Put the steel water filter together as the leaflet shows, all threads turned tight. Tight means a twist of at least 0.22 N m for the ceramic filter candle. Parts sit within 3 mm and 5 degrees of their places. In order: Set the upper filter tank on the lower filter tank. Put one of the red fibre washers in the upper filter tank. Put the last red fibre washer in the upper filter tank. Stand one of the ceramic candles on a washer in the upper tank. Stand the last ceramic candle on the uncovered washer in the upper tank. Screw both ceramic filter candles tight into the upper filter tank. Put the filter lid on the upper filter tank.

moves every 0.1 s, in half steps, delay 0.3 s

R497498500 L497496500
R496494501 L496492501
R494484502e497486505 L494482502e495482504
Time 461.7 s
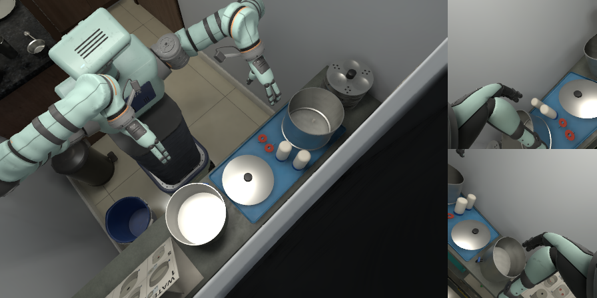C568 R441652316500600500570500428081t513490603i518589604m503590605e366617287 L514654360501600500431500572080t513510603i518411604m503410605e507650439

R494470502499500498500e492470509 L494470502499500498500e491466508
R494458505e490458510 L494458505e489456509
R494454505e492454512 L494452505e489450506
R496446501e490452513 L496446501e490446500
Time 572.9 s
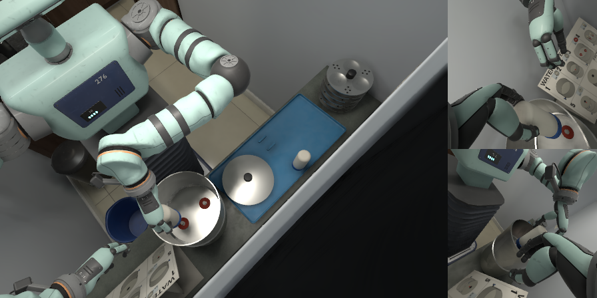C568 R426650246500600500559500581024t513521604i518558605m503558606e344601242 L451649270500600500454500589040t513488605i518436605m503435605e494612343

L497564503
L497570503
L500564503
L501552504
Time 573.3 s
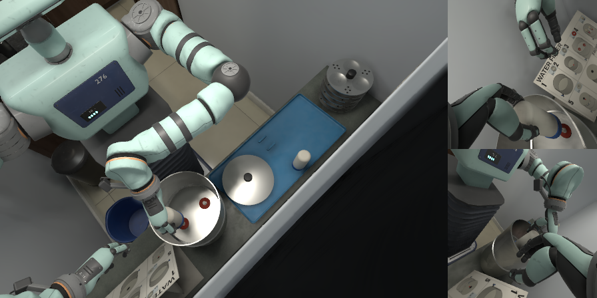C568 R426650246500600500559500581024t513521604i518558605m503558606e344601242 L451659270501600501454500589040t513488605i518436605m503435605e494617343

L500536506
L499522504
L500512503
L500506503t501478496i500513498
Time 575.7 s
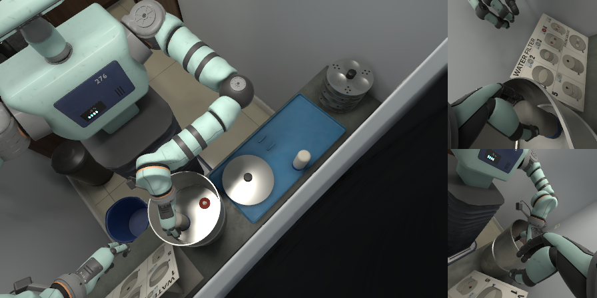C568 R426650246500600500559500581024t513521604i518558605m503558606e344601242 L450679270502600500484501599040t513488605i518436605m504435605e497634347

hold
Lt501484497i499510498m500506498
Lt500494500i500503500m500502500
Lt500501500i500499500m500499500
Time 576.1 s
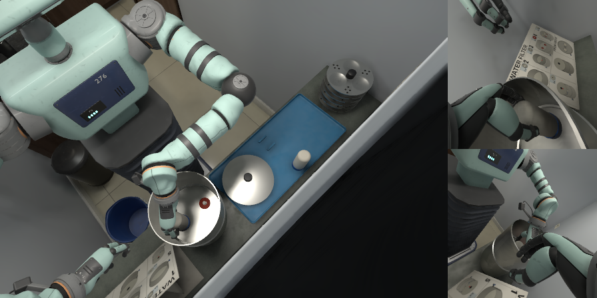C568 R426650246500600500559500581024t513521604i518558605m503558606e344601242 L450679270502600500494501600040t513488605i518436605m504435605e498635349

Lt500501500
Lt500501500i500498500m500498500
Lt500502500i500498500m500497500
Lt500505500i500493500m500494500
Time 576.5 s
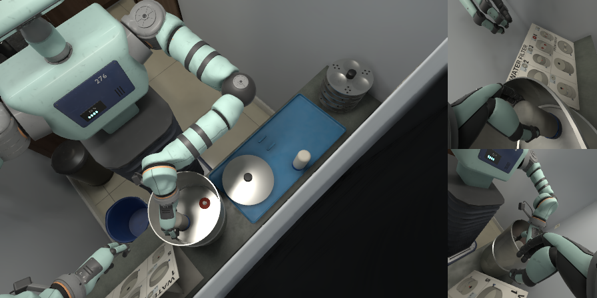C568 R426650246500600500559500581024t513521604i518558605m503558606e344601242 L450679270502600500494500600043t513490605i518435606m503434605e498635349

Lt500506500i500492500m500493500
Lt500503500i499494500
hold
hold
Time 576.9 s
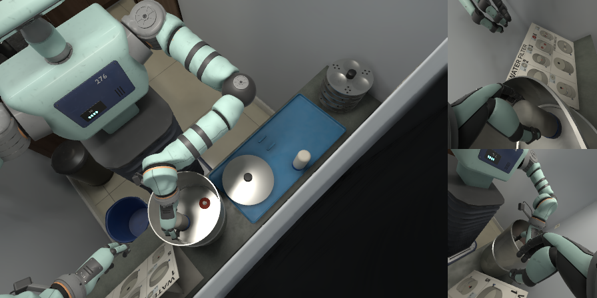C568 R426650246500600500559500581024t513521604i518558605m503558606e344601242 L450679270502600500494500600050t513493605i519430606m503430605e498635350

L500490503
L500478503
L499460504
L499446504
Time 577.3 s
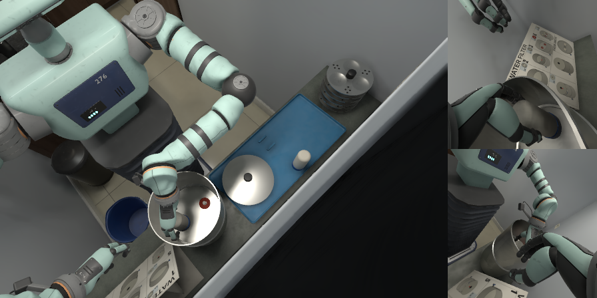C568 R426650246500600500559500581024t513521604i518558605m503558606e344601242 L450679270502600500494500600056t513495605i518426606m503426605e498635350

L500440503
L500442503
L499456504
L499472504
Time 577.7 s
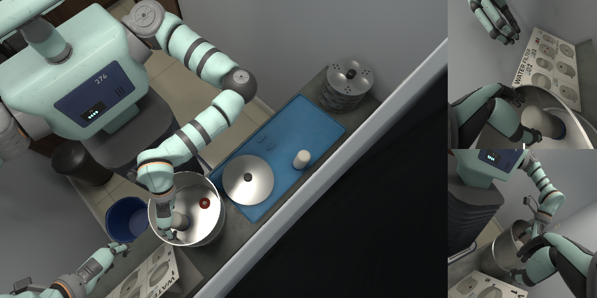C568 R426650246500600500559500581024t513521604i518558605m503558606e344601242 L450670270502600500494500600056t513495605i518426606m503426605e499630349

L500484503
hold
hold
hold
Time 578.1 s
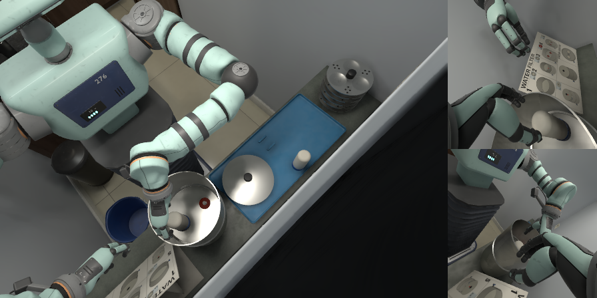C568 R426650246500600500559500581024t513521604i518558605m503558606e344601242 L450663270502600500494500600056t513495605i518426606m503426605e499624349

hold
hold
hold
hold
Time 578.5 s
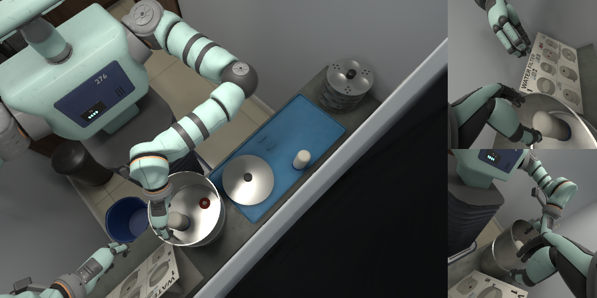C568 R426650246500600500559500581024t513521604i518558605m503558606e344601242 L450662270502600500494500600056t513495605i518426606m503426605e499624349

Rt500494500i500506500m500506499 L504492507500502500500t500502500i500498500m500498500
Rt500488500i500512500m500512499 L513488513
Rt500485501i500514501m500514500 L531486522500502500500
Rt500489500 L551486533501506501500
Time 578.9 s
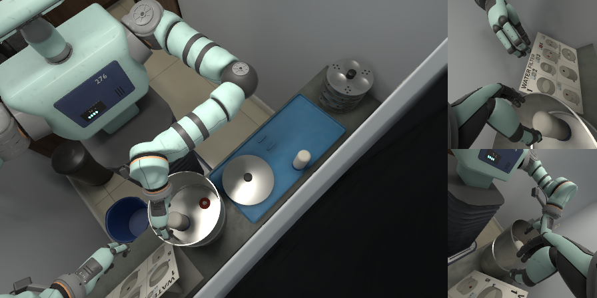C568 R426650246500600500559500581024t513521604i518558605m503558606e344601242 L450662270502600500494500600057t513495605i518426606m503426605e499624349

L571488544501508501500
L584492551499508501500
L590496557500508500500
L590498557500510500500e533518587
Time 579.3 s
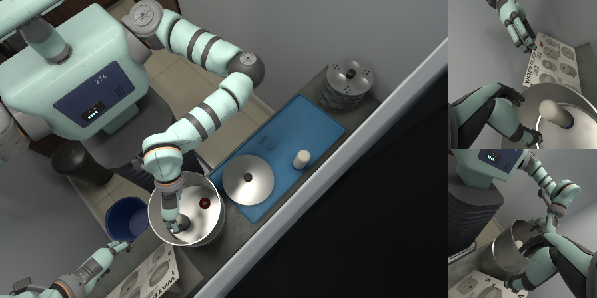C568 R426650246500600500559500581052t512507605i518572606m503572605e344601242 L459660275502600500498500600060t513497605i518424606m503424605e503623355

R501498504500502500500 L589498555501510501500e524520582
R504500507500506500500 L590502554501508501500e518512579
R510502515500518500500 L586510552500508500500
R519504524500528500500 L584522551501510499500
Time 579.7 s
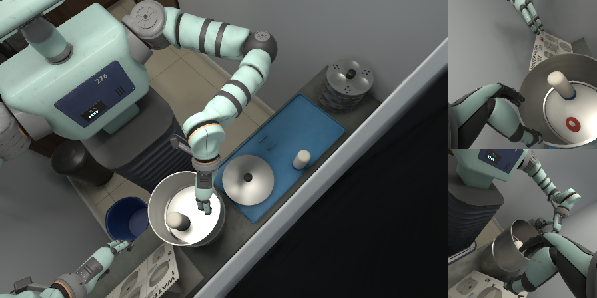C568 R426650246500600500559500581054t513506604i518572606m503572605e344601242 L479660287501600499505501600060t513497605i518424606m503424605e512626373

R529506533500540500500 L580534550501510499500
R535510539500550500500 L577544547500510500500
R539512543499554499500 L577550547500510500500
R540512545499556499500 L577554547500508500500
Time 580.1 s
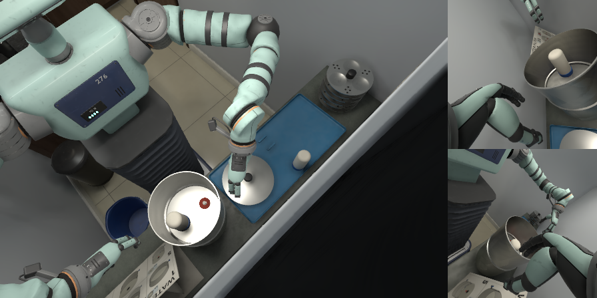C568 R430651250500600500571500570054t513506604i518572606m503572605e343601242 L498663298501600500512500599060t513497605i518424606m503424605e515629390

R540510545501556499500 L574556547500508500500
R540512545501556499500e545454513 L573556545501510499500
R539512543499556499500 L574554544501510499500
R539514540499554499500 L574554544499510499500
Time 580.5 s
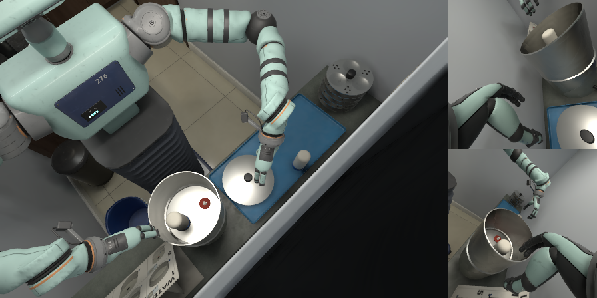C568 R439654258500600500594500535054t513506604i518572606m503572605e345597243 L515675308500600500519500598060t513497605i518424606m503424605e514635402

R533516535501548499500 L573554545499510499500
R526516528501538499500 L573554545501510499500
R516514518500526500500 L574552544501508499500
R507512510499514499500 L571552541500508497500
